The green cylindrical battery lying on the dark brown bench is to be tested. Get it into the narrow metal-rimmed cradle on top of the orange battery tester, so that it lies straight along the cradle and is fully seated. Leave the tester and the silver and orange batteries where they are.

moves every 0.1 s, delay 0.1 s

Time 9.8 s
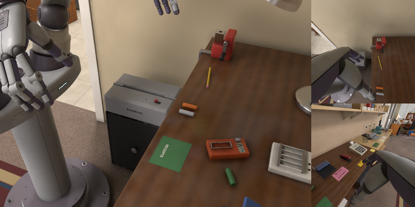C540 R454582367551586495487503401105t516488636i528615637m505616638r482616634 L513587467538588471505467406106t517512636i528385637m505384638r482384634

hold
Lm500501500
Lm500519500r501510502
Lm500542495r504541499
Lm500563476r506569479
Li500501500m500557461r505567459
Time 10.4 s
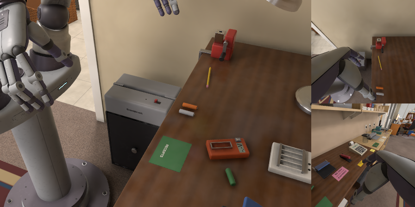C540 R454582367551586495487503401105t516488636i528615637m505616638r482616634 L513587467538588471505467406095t517512636i528385637m506417636r485413635

Lm500534468
hold
Lm500503495r500505490
Li500501500r500503492
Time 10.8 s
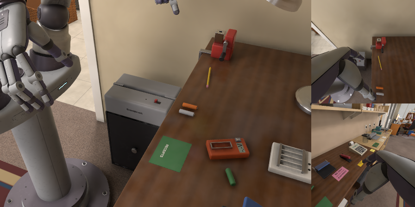C540 R454582367551586495487503401105t516488636i528615637m505616638r482616634 L513587467538588471505467406071t517512636i528386637m505463600r489467595

L502501493502503500500t500494501i499509501
L505503483505507499500t500489501i499514501r500500497
L508506474507511498500t500487501i499514501
L510507469509513498500t500488500i499512500
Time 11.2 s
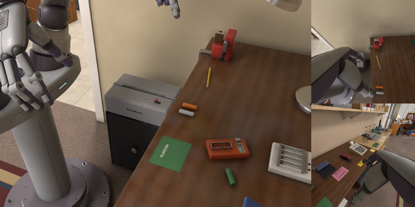C540 R454582367551586495486503401105t516488636i528615637m506616638r482616634 L515588462537589472498471404057t517504637i527398638m505463599r489469588

L510508468510514498500t500489500i500504500
L509509469510515498500t500496500i500503500
L508509470509515497500t500496500i500503500
L508510472509515497500t500494500i500507500m500501498r500501499
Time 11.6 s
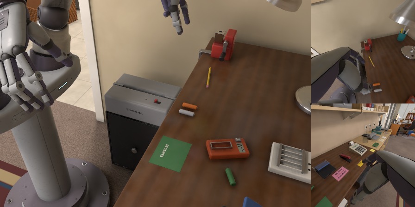C540 R454582367551586495486503401105t516488636i528615637m505616638r482616634 L519592449534592478476486404042t517493637i526405639m505463599r489469588

L508510473510515498500t500499500i500501500m500500499r500500501
L507510473510515498500t500495500i500506500r500500499
L506510473509515497500t500501500i500498500m500500501r500500501
L507510474509515497500m500500501
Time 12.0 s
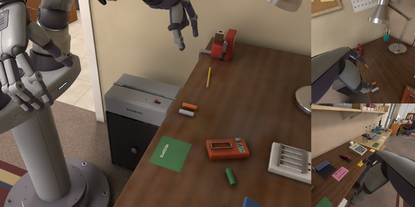C540 R454582367551586495486503401105t516488636i528615637m506616638r482616634 L522596437532593485454502411034t517488637i526411639m505464598r489469588

L507511475510515498500
L506511476510515498500
L506511476509515497500
L506511476509515497500
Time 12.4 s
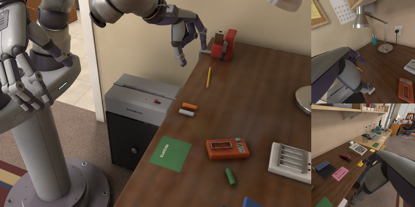C540 R454582367551586495486503401105t516488636i528615637m506616638r482616634 L525601426533594492435516425038t517490637i526408639m506464599r489470589

L506511477509515498500
L505511477510515498500
L505512478510515497500
L505512478509515497500
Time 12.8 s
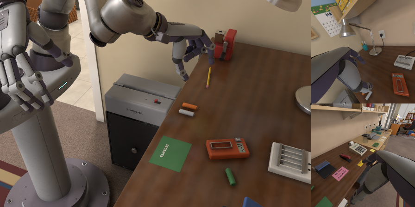C540 R454582367551586495486503401105t516488636i528615637m505616638r482616634 L527606416535594499421528446038t517490637i526408639m506464599r489470589

L506512479509515498500
L506512479509515498500
L505513479510515498500
L504512480510515497500
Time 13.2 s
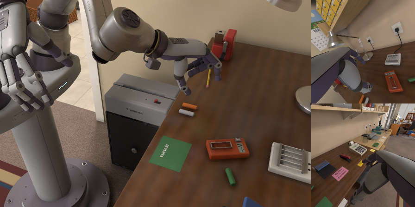C540 R454582367551586495486503401105t516488636i528615637m506616638r482616634 L530611407538592504412537470038t517490637i526408639m506464599r489470589

L505513480509515497500
L505513481509515498500
L505513481510515498500
L505513482509515498500
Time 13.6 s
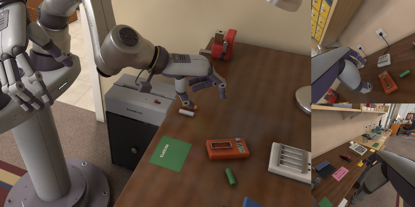C540 R454582367551586495487503401105t516488636i528615637m506616638r482616634 L532617398543590510410543497038t517490637i526408639m506464599r489470589

L505514482509515498500
L505513483509515498500
L504514483509515498500
L505514483510515498500
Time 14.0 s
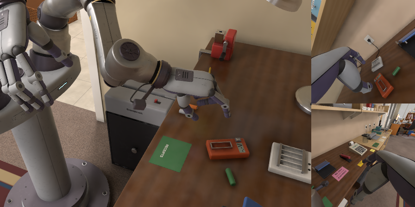C540 R454582367551586495487503401105t516488636i528615637m505616638r482616634 L535623390548587512414544524038t517490637i526408639m505464599r489470589

L505514483510515498500
L505514484509515498500
L505515486509515498500
L505515486509515498500
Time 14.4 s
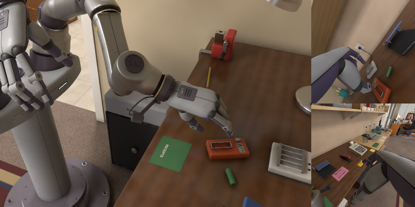C540 R454582367551586495487503401105t516488636i528615637m506616638r482616634 L537629383553583514423541550038t517490637i526408639m506464599r489470589

L505515486509515498500
L505516486510515498500
L506515488509515497500
L505517488509515498500
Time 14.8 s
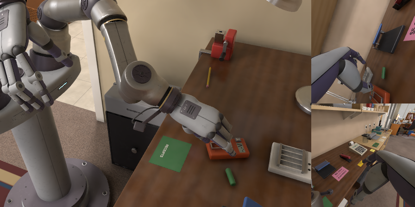C540 R454582367551586495487503401105t516488636i528615637m506616638r482616634 L539636377559579514439533571038t517490637i526408639m505464599r489470589

L506517490509515498500
L506518490510515498500
L506518492510515498500
L506519493509515498500
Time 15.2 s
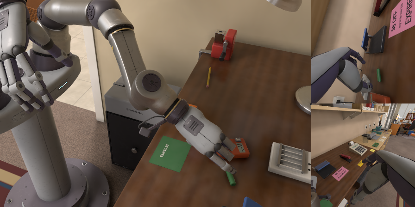C540 R454582367551586495487503401105t516488636i528615637m506616638r482616634 L542643372565575511458523588038t517490637i526408639m506464599r489470589

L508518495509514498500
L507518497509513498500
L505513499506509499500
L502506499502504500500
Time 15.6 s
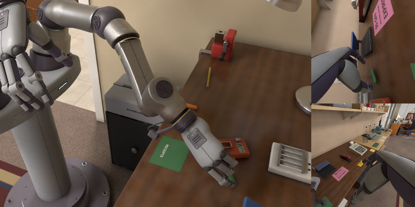C540 R454582367551586495487503401105t516488636i528615637m505616638r482616634 L545651370569572508477511597038t517490637i526408639m505464599r489470589

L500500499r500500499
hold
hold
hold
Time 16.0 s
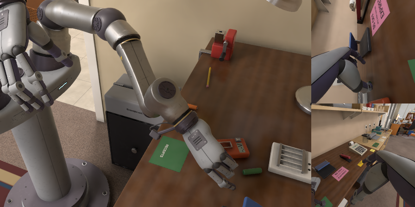C540 R454582367551586495487503401105t516488636i528615637m505616638r482616634 L545652370569572507479510597038t517490637i526408639m505464599r489470588

hold
hold
L504500502500500499500t500498500i500502500
L508500504t499492500i499508500
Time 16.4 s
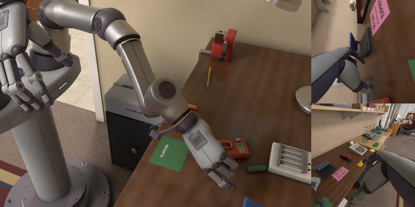C540 R454582367551586495487503401105t516488636i528615637m505616638r482616634 L546652370569572507479510597038t517490637i526408639m506464599r489470588

L511501505499499498500t500489500i499511500
L512501505t500490500i499512500
L515501506500500498500t500491500i499513500
L516500507500500497500t500491500i499513500
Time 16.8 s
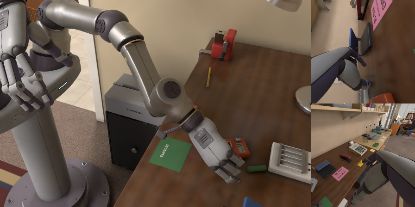C540 R454582367551586495487503401105t516488636i528615637m506616638r482616634 L551652372571570507478512597020t517479637i525421639m505464599r489470588

L517501507499499496500t500490500i499507500
L517501507499499496500t500498499i499505498
L516503506499500496500t501488497i499514496m500501497r500501497
L514503506499500496500t500496500i500501500m500499500r500500501
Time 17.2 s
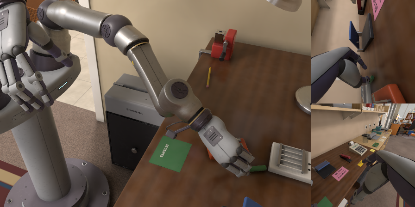C540 R454582367551586495487503401105t516488636i528615637m505616638r482616634 L558652376574566507478514597006t517471637i524432638m505464598r489470588

L511502505499499496500t500496499i500502499m500500499r500500499
L510502505500499496500t501489497i500509496m500502496r500501496
L508503504500500496500t499501501i500496501m500500501r500499501
L505502503499500497500t499504502
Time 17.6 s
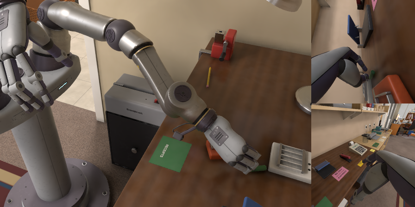C540 R454582367551586495487503401105t516488636i528615637m505616638r482616634 L563653378578562508478516596000t518460634i523442635m505465595r489470585

L503501502r500499503
hold
hold
hold
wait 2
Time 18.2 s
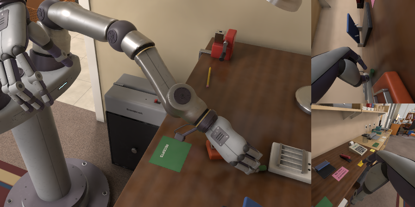C540 R454582367551586495487503401105t516488636i528615637m506616638r482616634 L564654378579560507479517596002t516466637i524432638m505464598r489469588

hold
L503502500
L505505501
L504508501
L503508501
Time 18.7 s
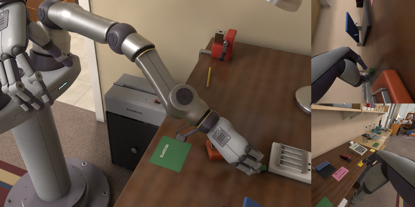C540 R454582367551586495487503401105t516488636i528615637m506616638r482616634 L566655379579560507479517596002t516466637i524432638m505464598r489469588

L502507500
L501505500
L500503500
hold
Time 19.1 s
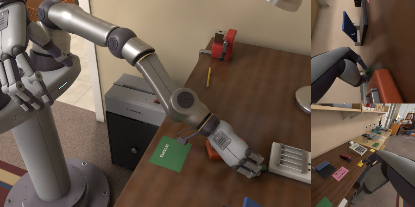C540 R454582367551586495487503401105t516488636i528615637m506616638r482616634 L566658379579560507479517596002t516466637i524432638m505464598r489469588

hold
Lt500496500i500502500
Lt500494500i499504500
Lt500494500
Lt500494500i500504500
Lt500494499i500505500
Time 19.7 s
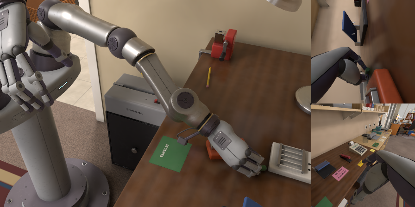C540 R454582367551586495487503401105t516488636i528615637m505616638r482616634 L566658379579560507479517596000t517463637i524435638m505463599r489469588

Lt500497499i500501500
Lt500494498i500504498m500501498r500501499
L500501500t500490497i499507497m500502495r500502495
Lt500489496i499509496
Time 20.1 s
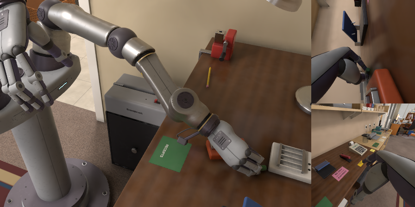C540 R454582367551586495487503401105t516488636i528615637m505616638r482616634 L566658379579560507479517596000t517461637i524436638m505463599r489469588

Lt500489497m500502495r500501495
Lt501489497m500502495r500501495
Lm500502495r500501495
Lm500502495r500501495
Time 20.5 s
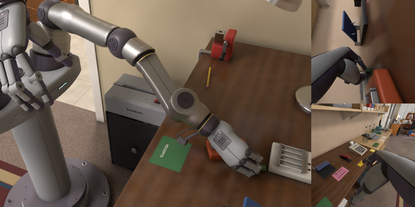C540 R454582367551586495487503401105t516488636i528615637m505616638r482616634 L566658379579560507479517596000t516460637i523438637m506463596r489471581

Li499509497m500502495r500501495
Lm500502495r500501495
L500499500m500502495r500500495
L500495500
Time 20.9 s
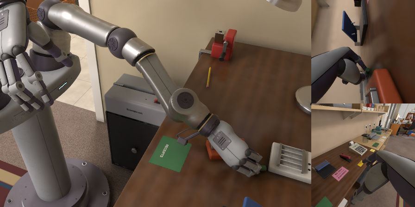C540 R454582367551586495487503401105t516488636i528615637m505616638r482616634 L566658379579560507479517596000t516460637i523437637m506464592r489473575

L499489501m500502495r500499497
L496483503
L492479506501500500500m500501495
L485478511501501500500
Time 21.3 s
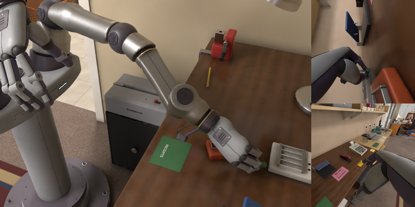C540 R454582367551586495487503401105t516488636i528615637m506616638r482616634 L566654380580560507479517596000t516460637i523437637m505465589r489472571

L478479516502501500500m500501495
L473485522502501501500
L469492523502501501500m500501495
L472500522502501501500
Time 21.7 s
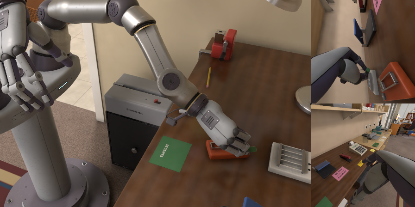C540 R454582367551586495487503401105t516488636i528615637m505616638r482616634 L556645386580560507480515597000t516459637i523437638m505466586r489472571

L476505518m500501496
L483508514501500501500
L489508509m500501497
L495506504
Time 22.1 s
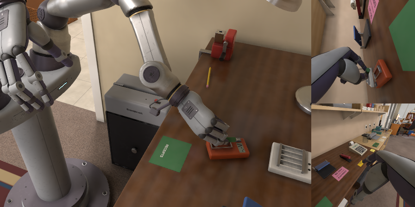C540 R454582367551586495487503401105t516488636i528615637m505616638r482616634 L546646394580560507482513597000t516459637i523437638m506466582r489472571

Lt503490497m500501497
hold
hold
hold
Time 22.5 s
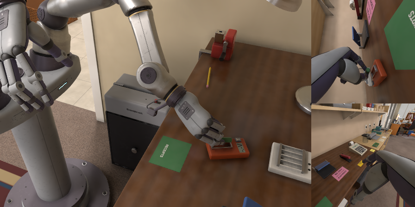C540 R454582367551586495487503401105t516488636i528615637m505616638r482616634 L544647395579560507481513597000t516459637i523437638m505467581r489472571

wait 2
L500501500
L499503500500498500500
L499504500500497500500
L499505500500497500500
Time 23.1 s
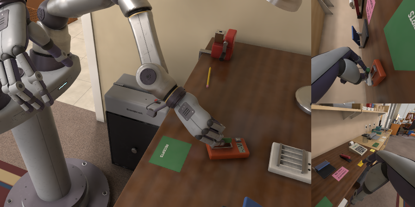C540 R454582367551586495487503401105t516488636i528615637m506616638r482616634 L544648395579560509479513597000t516459637i523437638m506467581r489472571

L500505500
L499505500
L500505500
L500505500
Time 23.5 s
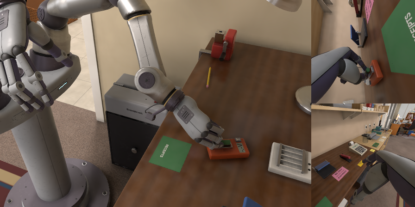C540 R454582367551586495487503401105t516488636i528615637m506616638r482616634 L544650395579560511477513597000t516459637i523437638m506467581r489472571

L500504500
L500500500
hold
hold
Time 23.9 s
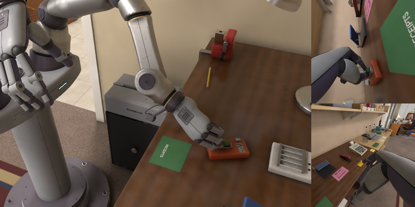C540 R454582367551586495487503401105t516488636i528615637m505616638r482616634 L544651395579560511477513597000t516459637i523437638m505467581r489472571

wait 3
Lt502492498i499507498
Lt501497499i500502499m500500499
Lt500501500i500499500m500500499
Lt500501500i500499500m500500499
Lt500502500i500498500m500500499
Lt500502500i500498500m500501500
Lt500503500i500497500m500501500
Lt500504500i500499500m500499503r500500504
Li500499500m500498507r500499510
Lt501502500m500497510r500499510
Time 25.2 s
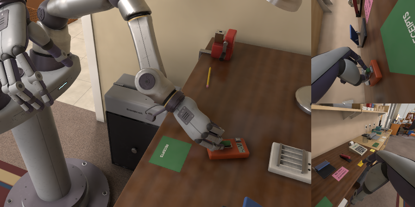C540 R454582367551586495487503401105t516488636i528615637m506616638r482616634 L544651395579560511477513597000t516464637i524433638m506468581r489472571

L499499500i500499500m500497510r500498510
L499496500m500498508r500498508
L500492500m500499507
L501491500497495503500r500499503
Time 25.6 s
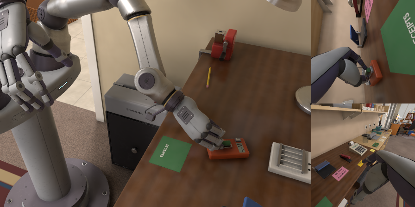C540 R454582367551586495487503401105t516488636i528615637m505616638r482616634 L544650395579560511477513597001t517466637i524432638m505464593r489470585

L501492500493491506500m500500503
L501494500491489508500r500500501
L502495500490488508500
L502495500490487508500
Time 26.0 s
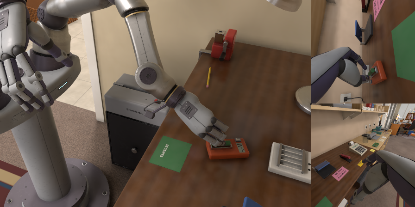C540 R454582367551586495487503401105t516488636i528615637m506616638r482616634 L544647396573567514466519592001t517466637i524432638m506464598r489469588

L502496500490487508500
L502496500490487508500
L502497501490487509500
L502497501490488508500
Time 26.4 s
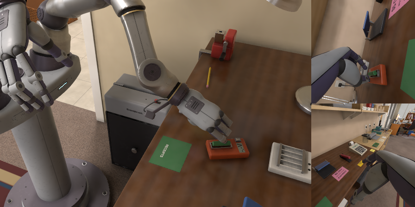C540 R454582367551586495487503401105t516488636i528615637m506616638r482616634 L545646396560578515446526580001t517466637i524432638m505464598r489469588

L502497500490488508500
L502498501490487508500
L502498501491487508500
L503498501491488508500
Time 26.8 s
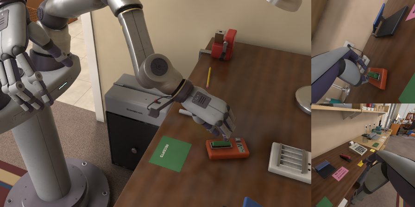C540 R454582367551586495487503401105t516488636i528615637m506616638r482616634 L545645396547587513428529563001t517466637i524432638m506464598r489469588

L502499501490488508500
L502499502490487508500
L502499502490487508500
L502500502490487509500
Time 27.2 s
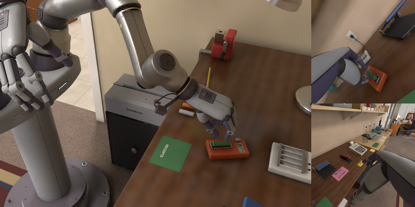C540 R454582367551586495487503401105t516488636i528615637m505616638r482616634 L546645396533594507414527543001t517466637i524432638m505464598r489469588

L502501502490488508500
L501501501490488508500
L502501502491487508500
L502501502491487508500
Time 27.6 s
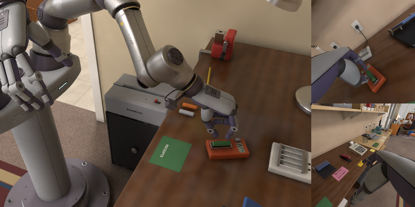C540 R454582367551586495487503401105t516488636i528615637m505616638r482616634 L546645397520598496405521522001t517466637i524432638m505464598r489469588

L501501502490488508500
L501501502490488508500
L501502502490488509500
L501502502491488509500
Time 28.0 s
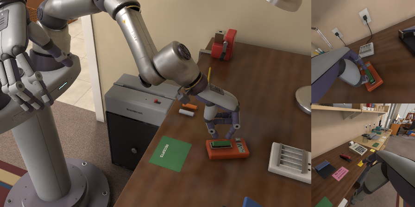C540 R454582367551586495487503401105t516488636i528615637m506616638r482616634 L546646397509598484400510501001t517466637i524432638m505464598r489469588

L501503502491487508500
L501503502490487508500
L501502502491488508500
L500501501495493505500
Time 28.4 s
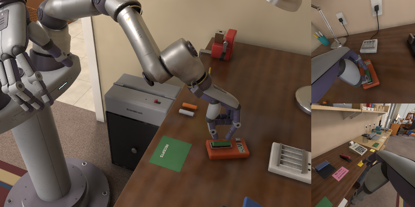C540 R454582367551586495487503401105t516488636i528615637m505616638r482616634 L546647397501596471402495481001t517466637i524432638m506464598r489469588

hold
hold
hold
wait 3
L500502500
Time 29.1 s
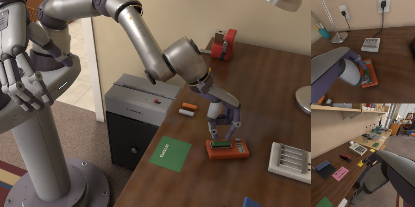C540 R454582367551586495487503401105t516488636i528615637m505616638r482616634 L546647397499594466404490475001t517466637i524432638m506464598r489469588

L500504500
L500506501
L500507501
L500507501
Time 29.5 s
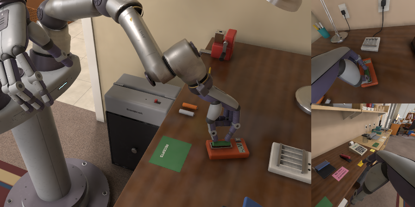C540 R454582367551586495487503401105t516488636i528615637m505616638r482616634 L546648397499594466404490475001t517466637i524433638m506464598r489469588

L500509501
L500512501i500499501
L499513501
L499514501i500498501
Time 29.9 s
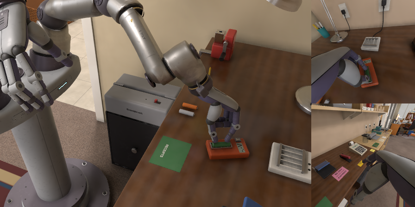C540 R454582367551586495487503401105t516488636i528615637m506616638r482616634 L546650398499594466404490475001t517467637i524434638m506464598r489469588

L499515500t499499500i500497501
L498517500
L498519500501500501500i500494502
L498521500t499498500i501493502
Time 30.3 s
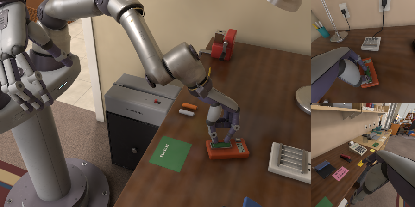C540 R453582367551586495487503401105t516488636i528615637m506616638r482616634 L547651398500594465403491475001t517467637i524436637m505464598r489469588

Li501492502
hold
Lt499498499i501491502
Li501490502
L498518500t498499499i501488502
L498514500i501487503
